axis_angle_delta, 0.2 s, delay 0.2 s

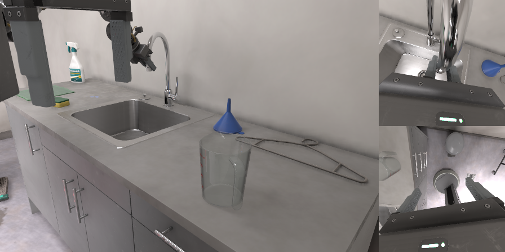R 461 -240 1254, 0 0 -100, -42 -91 0, 110. L 423 642 1131, 45 54 -71, 77 -64 0, 23. Camera 566 -544 1317, 2 93 -36, 100 -2 1

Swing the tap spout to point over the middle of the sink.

right position: 0.0 0.0 0.0; rotation: -0.64 -0.63 -0.43 0.1
left position: -4.8 3.1 0.0; rotation: 0.00 -0.02 -1.00 3.5; gripper: 0.0
